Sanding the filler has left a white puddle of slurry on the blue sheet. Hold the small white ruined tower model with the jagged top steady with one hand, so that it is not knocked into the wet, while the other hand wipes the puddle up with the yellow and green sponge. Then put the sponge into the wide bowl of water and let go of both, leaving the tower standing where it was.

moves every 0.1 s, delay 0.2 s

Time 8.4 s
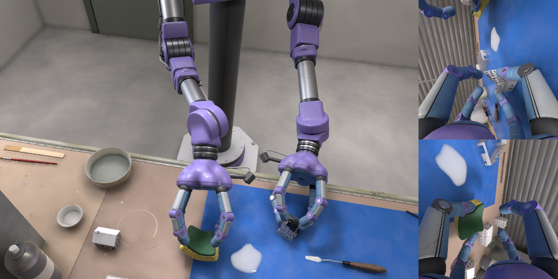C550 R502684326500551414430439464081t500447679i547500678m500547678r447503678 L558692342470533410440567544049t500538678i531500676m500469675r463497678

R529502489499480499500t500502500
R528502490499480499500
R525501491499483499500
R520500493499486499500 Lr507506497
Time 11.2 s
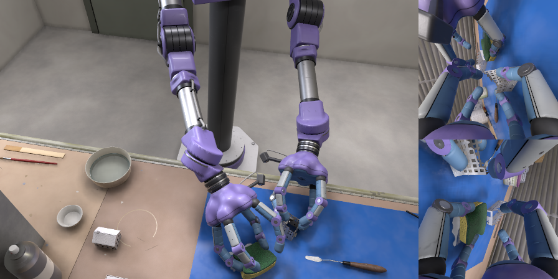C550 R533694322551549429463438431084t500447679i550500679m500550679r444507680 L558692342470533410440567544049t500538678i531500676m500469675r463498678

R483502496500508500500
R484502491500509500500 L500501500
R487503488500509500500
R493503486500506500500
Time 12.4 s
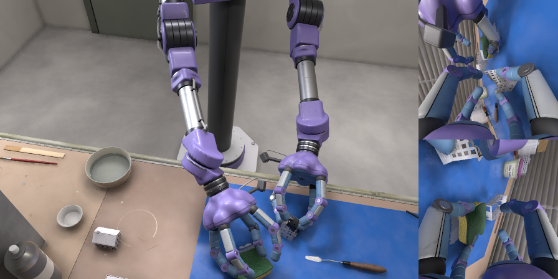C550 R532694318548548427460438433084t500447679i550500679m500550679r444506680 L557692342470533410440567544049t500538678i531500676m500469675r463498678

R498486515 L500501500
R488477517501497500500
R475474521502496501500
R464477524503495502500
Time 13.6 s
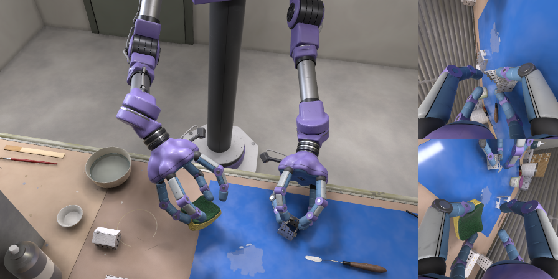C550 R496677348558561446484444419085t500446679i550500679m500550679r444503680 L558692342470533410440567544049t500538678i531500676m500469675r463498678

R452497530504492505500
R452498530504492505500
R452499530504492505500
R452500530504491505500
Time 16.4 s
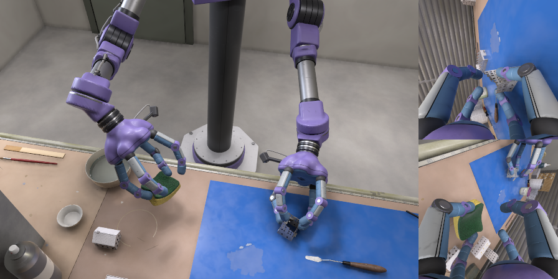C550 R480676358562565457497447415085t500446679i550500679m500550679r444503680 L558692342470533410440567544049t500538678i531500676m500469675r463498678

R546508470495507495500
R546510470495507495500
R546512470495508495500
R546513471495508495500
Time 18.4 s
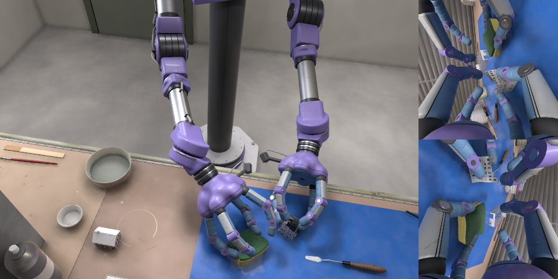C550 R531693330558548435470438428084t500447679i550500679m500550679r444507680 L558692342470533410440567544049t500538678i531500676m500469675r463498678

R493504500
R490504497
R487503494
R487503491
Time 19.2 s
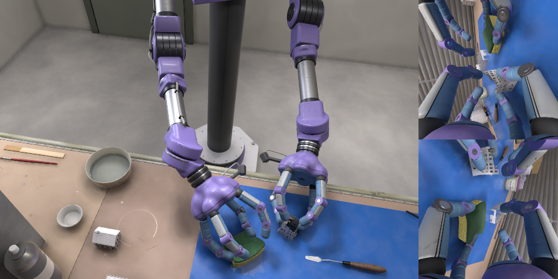C550 R526693328559548435470438427084t500446679i550500679m500550679r444505680 L558692342470533410440567544049t500538678i531500676m500469675r463498678

R475474515502498502500
R466476522503496503500
R458482527503494504500
R454485529504493504500
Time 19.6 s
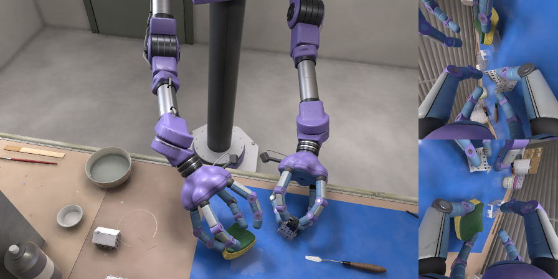C550 R517684333559551438473439425085t500446679i550500679m500550679r444504680 L558692342470533410440567544049t500538678i531500676m500469675r463498678

R452488529504493504500
R452489529504492504500
R452491530505492505500
R452492530505493505500
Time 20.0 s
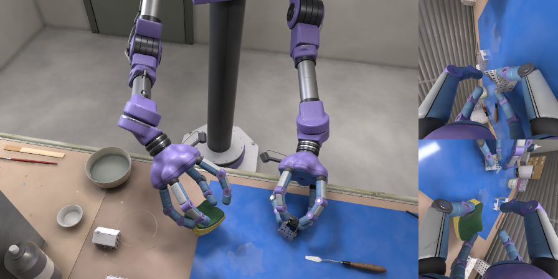C550 R498679346561558446484442420085t500446679i550500679m500550679r444503680 L558692342470533410440567544049t500538678i531500676m500469675r463498678

R452494530504493505500
R452496531504492505500
R452498531505492505500
R452499531505492505500
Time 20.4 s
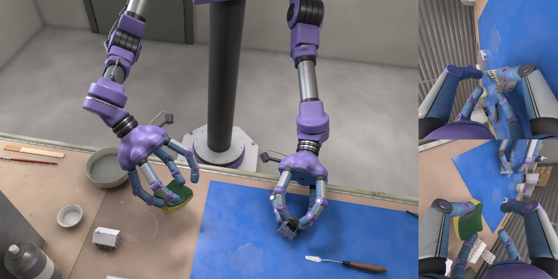C550 R479676359561565455496446416085t500446679i550500679m500550679r444503680 L558692342470533410440567544049t500538678i531500676m500469675r463498678

R452500530504492505500
R452501531504493505500
R452502531504493505500
R453504531503493506500
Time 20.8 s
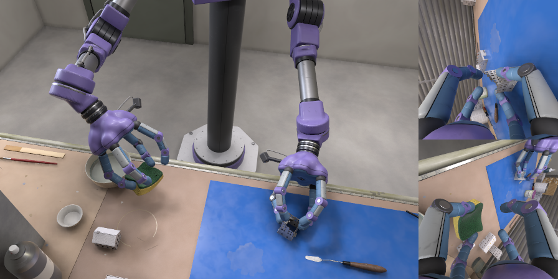C550 R459676372560572465508451413085t500446679i550500679m500550679r444503680 L558692342470533410440567544049t500538678i531500676m500469675r463498678

R458504527503493505500
R466503522503494504500
R475502516502496503500
R483501511501497502500
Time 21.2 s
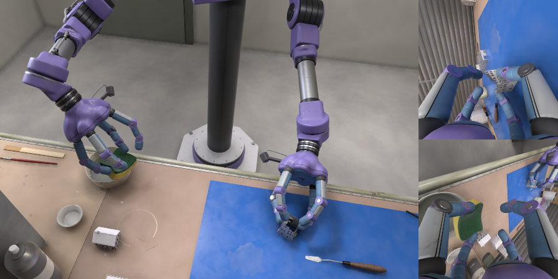C550 R442678384557577473519455413085t500446679i550500679m500550679r444503680 L558692342470533410440567544049t500538678i531500676m500469675r463498678

R491500506
hold
hold
hold
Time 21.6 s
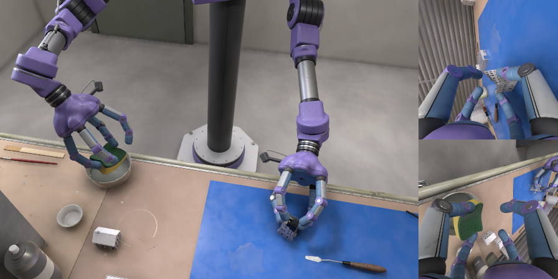C550 R438678387556579475522456413085t500446679i550500679m500550679r444503680 L558692342470533410440567544049t500538678i531500676m500469675r463498678

R500506499
R500513499
R500519499
R501521499
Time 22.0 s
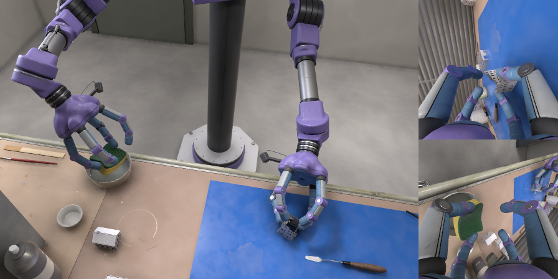C550 R438681387556579475522456413085t500446679i550500679m500550679r444503680 L558692342470533410440567544049t500538678i531500676m500469675r463498678

R501517499t500501499i502500500m500502500r502497499
R502511498t500498499i505500500m500505500r500497499
R503502498501500501500t500492499i512500500m500513500r493497499
R503496498t500497500i507500500m500508500r498496499
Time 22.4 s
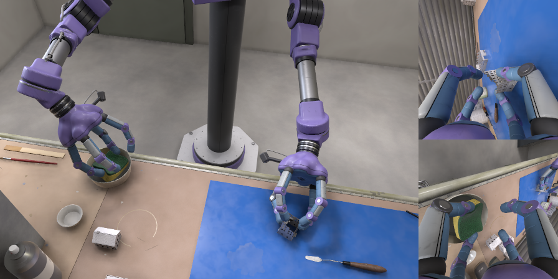C550 R438687387557578475522456413089t500444679i552500679m500552679r443503680 L558692342470533410440567544049t500538678i531500676m500469675r463498678

R504494498500501502500t500490500i513500500m500513500r490496499
R504494498t500493500i507500500m500507500r494496499
R504494498500500501500t500487499i512500500m500512500r488496499
R504493498i507500500m500507500
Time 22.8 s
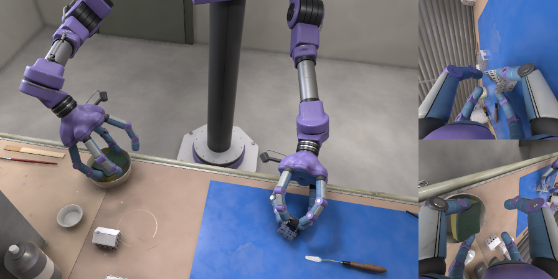C550 R440686386555580475522457413115t500431679i565500679m500565679r431501679 L558692342470533410440567544049t500538678i531500676m500469675r463498678

R504493499501500501500t500487499i511500500m500511500r487498499
R502489499500500500500i508500500r490499500 Lt500498499r505504498
R496477501499500496500t500491500i509500500m500508500r490500500 Lt500499500r502502500
R489465505497499492500t500499501i507500500m500507500r498501501 Lt500501500i501500500m500499500r499500500
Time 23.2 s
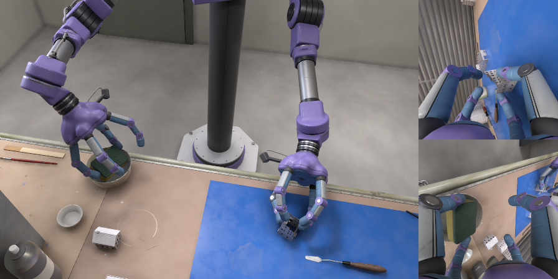C550 R441682385554580475523458412141t500416678i576500679m500576679r417498678 L558692342470533410440567544049t500538678i531500676m500469675r463498678

R481458510497497492500t500502501r502502501 L499498500t500503500i504500500m500496500r497500500
R476457512497494493500 L499496499t500501500i501500500m500499500r500501500
R474463513498492495500t500502500r502501500 L499495498t500502500i502500500m500498500r498501500
R476472512499492497500 L499494498t500506500i508500501m500492501r494501500
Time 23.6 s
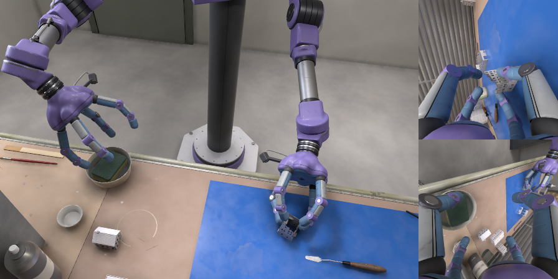C550 R435666389563573474522452415148t500416679i583500679m500583679r416500679 L557691342470533411440567545053t500540678i533500676m500467675r461497678

R481481509500493499500 L499494498t500518500i522500502m500478502r481502500
R487487507501495500500 L499495498t500505501i511500503m500489503r493502501
R494493504 L500495498t500511501i517500502m500483502r486501501
L500494498t500505500i509500501m500490501r493501500
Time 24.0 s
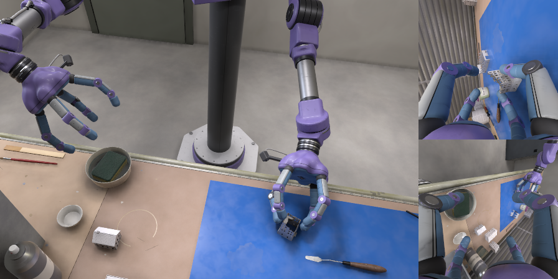C550 R427656393567572480529451418147t500417679i583500679m500583679r417500679 L557689341470533410440567545081t500553679i548500678m500452678r449499678

L500490501500503500500t500514500i516500500m500484500r486501500
L501486505500506500500t500504500i505500500m500495500r496501500
R500500500 L505484512501509499500t500508500i509500500m500491500r491500500
L506481518502512499500i506500500r494500500
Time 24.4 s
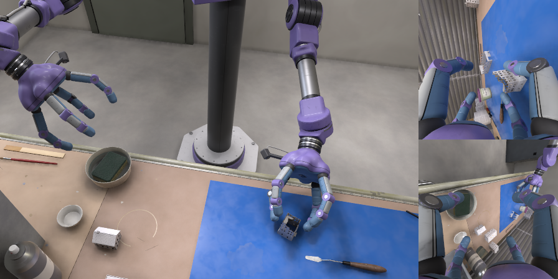C550 R426656394567572481529451418147t500417679i583500679m500583679r417500679 L557685342466533412442567547105t500563679i562500679m500438679r438500679

L507478523503513499500t500507500i508500500m500492500r492500500
L508476526502514499500
L510474527501513499500t500504500i505500500m500495500r495500500
L513473525501511500500t500505500i506500500m500494500r495500500
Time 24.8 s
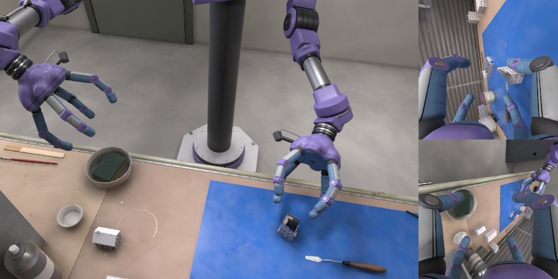C550 R426656394567572481529451418147t500417679i583500679m500583679r417500679 L559677351453537420453566558119t500569679i569500679m500431679r431500679

L512474522501510500500t500506500i506500500m500494500r494500500
L510477518500509500500t500505500i505500500m500495500r495500500
L508481513500507500500t500504500i504500500m500496500r496500500
L506486509500505501500t500503500i504500500m500496500r496500500
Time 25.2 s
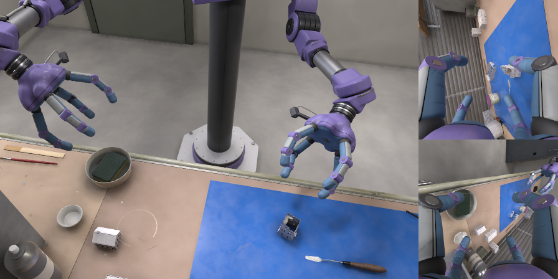C550 R426656393567572481529451418147t500417679i583500679m500583679r417500679 L564666361443538427462566565131t500576679i575500679m500425679r425500679

L504491506
L502494504499502500500
Lt500501500
L500499500500501500500
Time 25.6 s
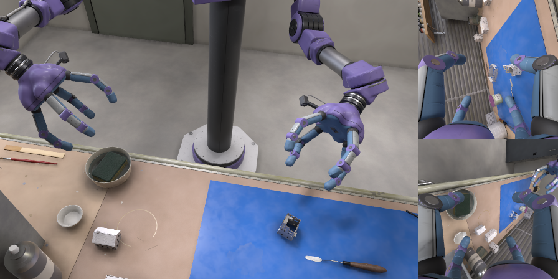C550 R426656394567572481529451418147t500417679i583500679m500583679r417500679 L566662364439538430464566566137t500578679i579500679m500421679r421500679

hold
hold
hold
hold
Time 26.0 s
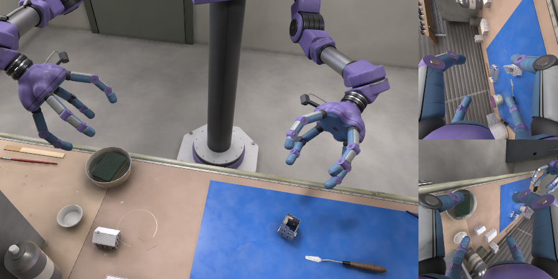C550 R426656393567572481529451418147t500417679i583500679m500583679r417500679 L566662364439538431465566567138t500579679i579500679m500421679r421500679

hold
hold
hold
hold
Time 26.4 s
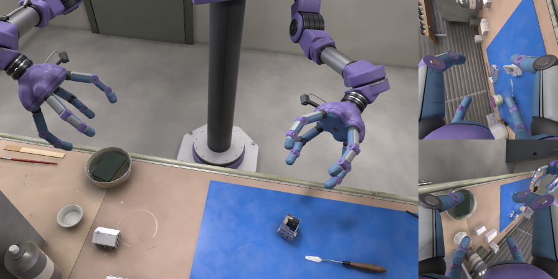C550 R426656393567572481529451418147t500417679i583500679m500583679r417500679 L566662364439538431465566567138t500579679i579500679m500421679r421500679

hold
hold
hold
hold
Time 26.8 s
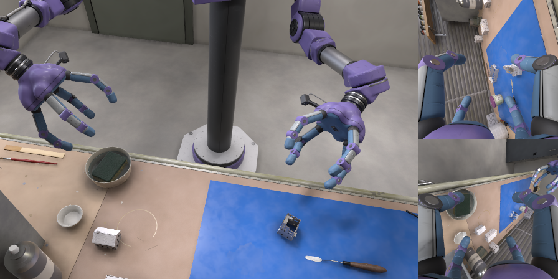C550 R426656393567572481529451418147t500417679i583500679m500583679r417500679 L566662364439538431465566567138t500579679i579500679m500421679r421500679

hold
hold
hold
hold
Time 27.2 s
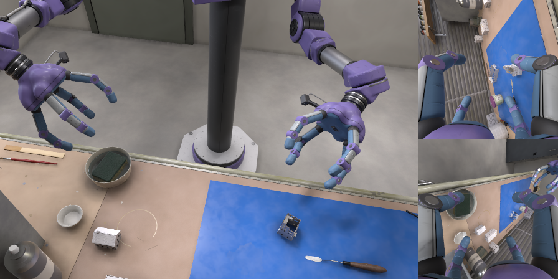C550 R426656393567572481529451418147t500417679i583500679m500583679r417500679 L566662364439538431465566567138t500579679i579500679m500421679r421500679

done
